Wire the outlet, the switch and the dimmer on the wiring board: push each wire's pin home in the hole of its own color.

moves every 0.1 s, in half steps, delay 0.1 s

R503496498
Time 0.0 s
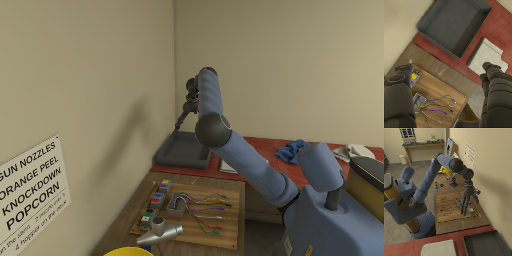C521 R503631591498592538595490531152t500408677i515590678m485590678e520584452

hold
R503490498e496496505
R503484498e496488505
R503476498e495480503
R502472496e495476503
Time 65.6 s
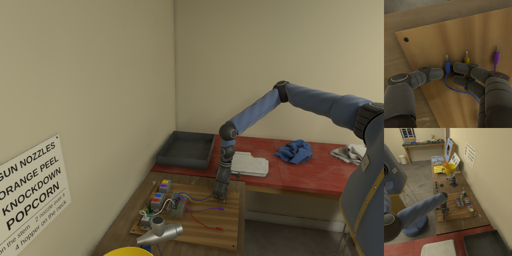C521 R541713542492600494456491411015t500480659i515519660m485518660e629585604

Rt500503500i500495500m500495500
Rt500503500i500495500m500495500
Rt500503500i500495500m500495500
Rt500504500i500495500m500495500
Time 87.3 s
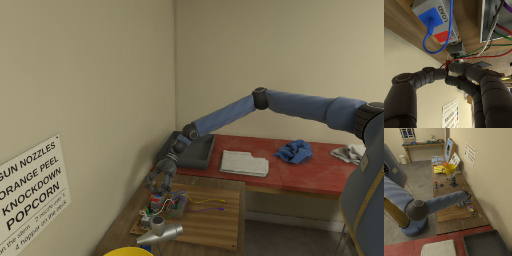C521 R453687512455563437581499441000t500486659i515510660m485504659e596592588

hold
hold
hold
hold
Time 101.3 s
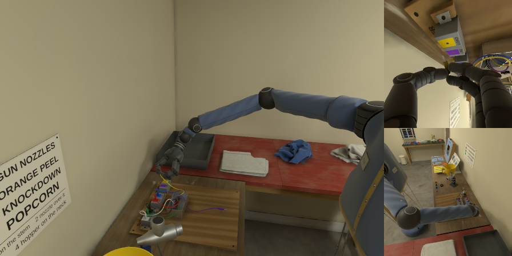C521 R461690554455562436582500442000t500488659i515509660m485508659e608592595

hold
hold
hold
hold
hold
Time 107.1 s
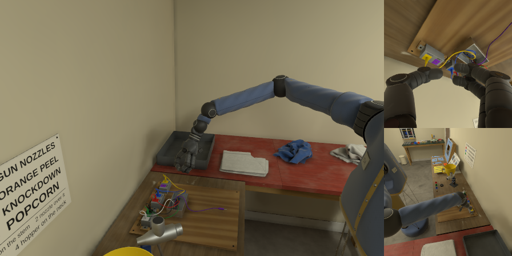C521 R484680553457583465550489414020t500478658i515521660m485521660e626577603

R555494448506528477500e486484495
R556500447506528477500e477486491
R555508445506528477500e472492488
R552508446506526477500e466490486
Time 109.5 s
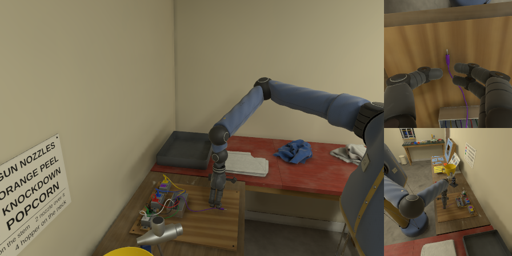C521 R533706517501600500467500406020t500478658i515521660m485521660e599578591

R509532494
R505524496
R501516498
R501510498
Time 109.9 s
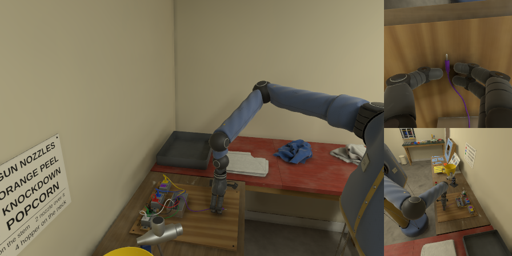C521 R534713516500600501467501405020t500478658i515521660m485521660e598583590

R502504497
hold
Ri500500501m500500501
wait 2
Rt500505501i500495501m500496501
R503498499500500500500t500505500i500495500
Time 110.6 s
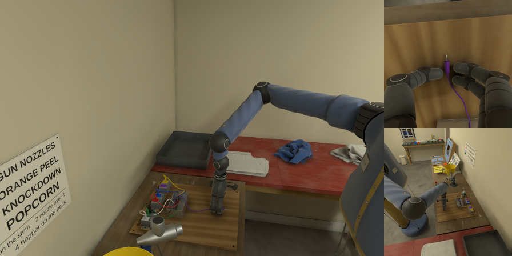C521 R534714516500600500467500405019t500478658i515520660m485520660e598584590

Ri500495500m500495500
Rt500504500i500495500m500495500
Ri500495500m500495500
Rt500503500i500495500m500495500
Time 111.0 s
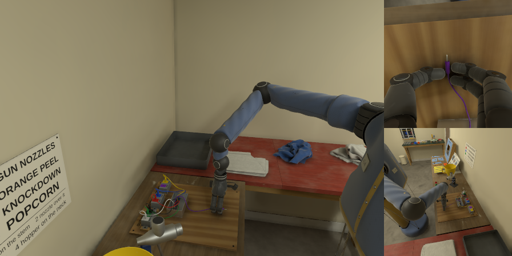C521 R535714516500600500467500405009t500483658i515515660m485515660e599584590

Rt500504500i500495500m500495500
Rt500501500i500495500m500495500
Rt500499500i500501500m500495500
Rm500495500
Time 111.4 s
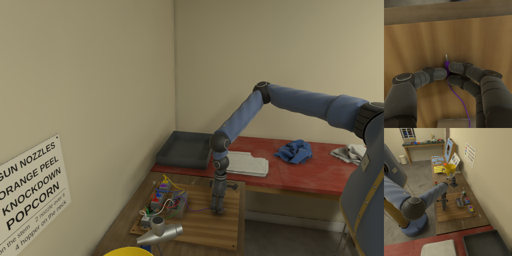C521 R535713516500600500467500405001t500486659i515510660m485510660e599584590

Rm500495500
Rt500501499i500499499m500500499
Rt500503499i500497499m500499499
R501498498t500504499i500496499
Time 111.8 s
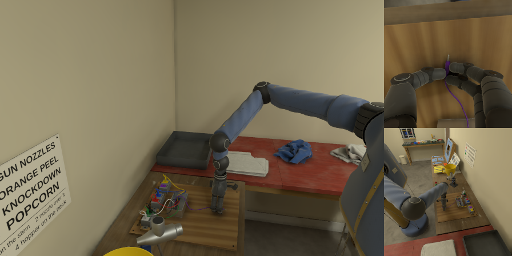C521 R535713516500600500468500405002t500485659i515512660m485506660e599584590

R501490498t500504499
R501480498499498502500e510490507
R498462499498494506500m500498499
R492446502499490509500i500496498
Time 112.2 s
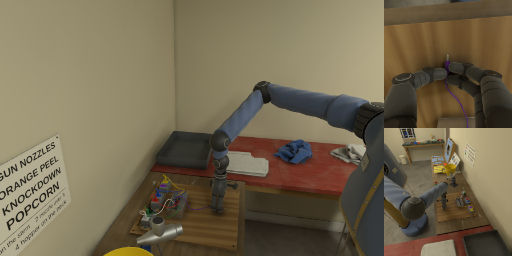C521 R535712516500600500468500405000t500486659i515511660m485507660e599583591

R479438505496484512500
R467436506493478517500e544474521
R458442508494474520500
R452450510494472520500
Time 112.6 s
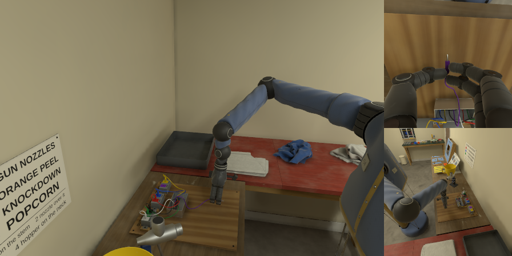C521 R530700517490599496480494402000t500486659i515510660m485507660e607577595

R448456513492472522500
R446462511492474522500
R446464511492474522500e539502517
R445466513494472523500e537504516
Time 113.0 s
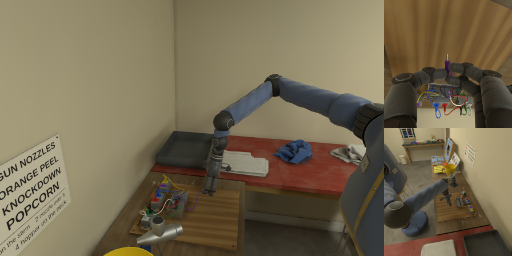C521 R518690520477597488502488401000t500486659i515510660m485507660e615576599

R444470515493474524500e537506516
R445476516491474523500e535514512
R441476518491474523500
R442480521494472523500
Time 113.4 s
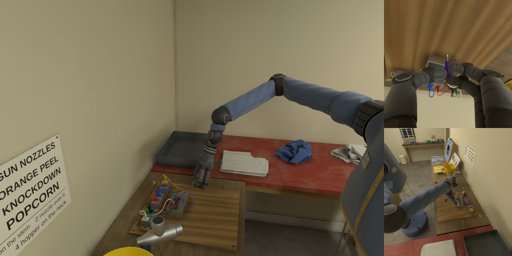C521 R505684523465591477524485404000t500486659i515510660m485507660e622575601

R439480521494472523500
R439488521491474523500
R436488526491474523500e500518500
R435494528492474522500e487512498
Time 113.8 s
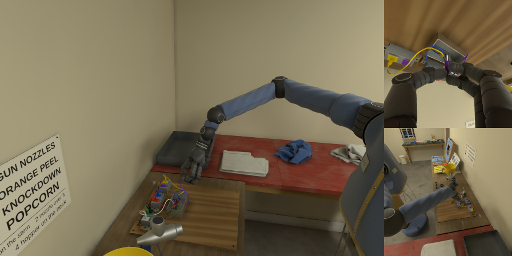C521 R491680528458583464546486412000t500486659i515510660m485507660e624579602

R432498531494474523500
R430504534493474524500
R431512537491474523500
R431518537492474522500
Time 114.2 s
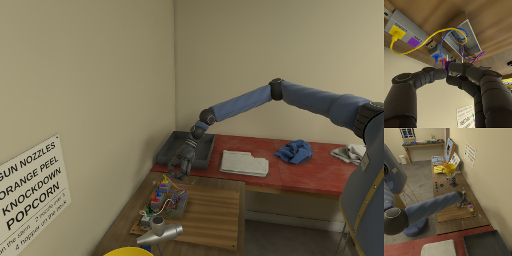C521 R476680535454574451565491425000t500486659i515510660m485507660e620582600

R436528533494476520500
R444534529495480518500e442534472
R463538518497486515500
R481532506499492509500
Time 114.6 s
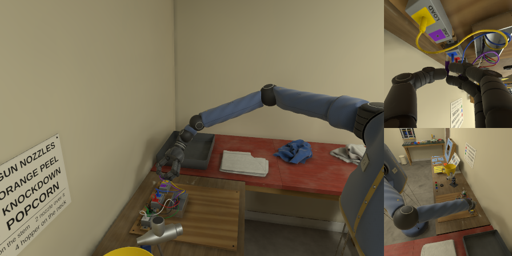C521 R463685542454565439578496438000t500486659i515510660m485507660e608589595

R497518498499498504500
R499502497
hold
hold
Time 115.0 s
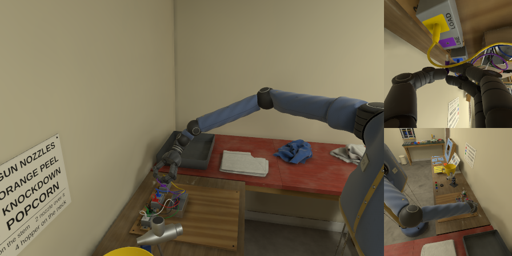C521 R459690544454561436582500442000t500486659i515510660m485507660e605592594

hold
hold
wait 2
R502504497
R502510497
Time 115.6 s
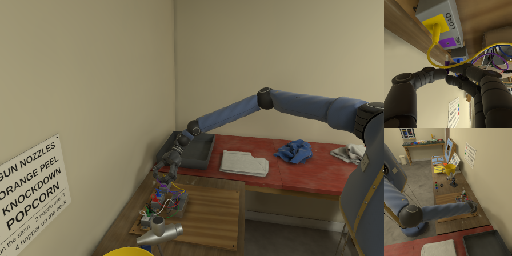C521 R458690544454561436581500442000t500486659i515510660m485507660e605592594

R503514499
R505512503
R505508503
R505504503
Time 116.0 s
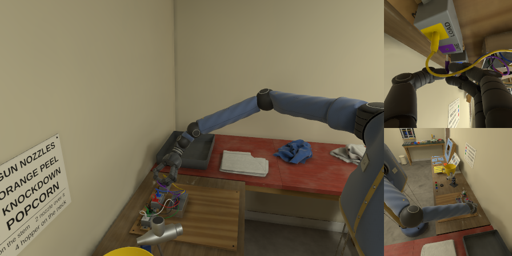C521 R459693544454561436581500442000t500486659i515510660m485507660e605594593

R506502502
R506502502
R505502503
R505502503
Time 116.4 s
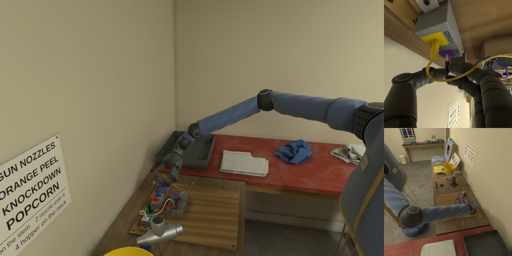C521 R460695545454561436581500442000t500486659i515510660m485507660e605595593

R505500503
R507498505
R505496506501498498500
R506496509502498497500t500504498i500496498m500497499
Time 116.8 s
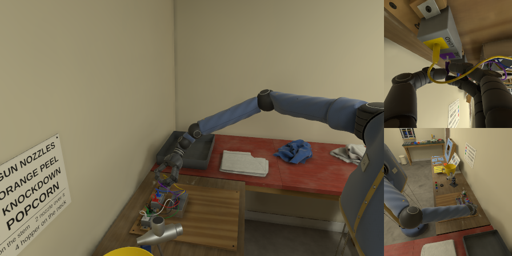C521 R460696547454561436581500442000t500486659i515510660m485506660e606595594

R508496510505500496500
R508496513505502496500t500505497i500495497m500497498
R511498512505500496500t500506497i500494497
R509502511505500496500
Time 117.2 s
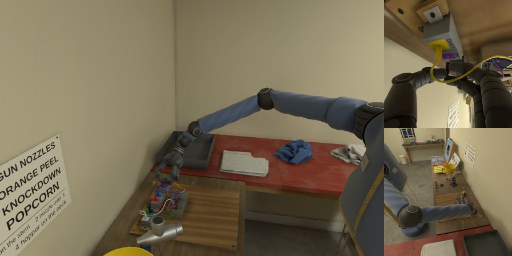C521 R461695549456564437582500442000t500486659i515511661m485504659e606593594

R507504507
R506504502502500497500m500498500
hold
Rm500497500
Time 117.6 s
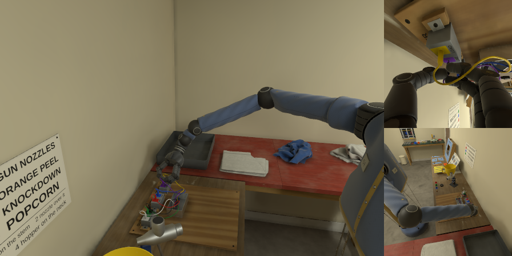C521 R462696551457566439582500442000t500487659i515505658m485505658e606592594

Rt500505497
Ri500499500
hold
R502500497
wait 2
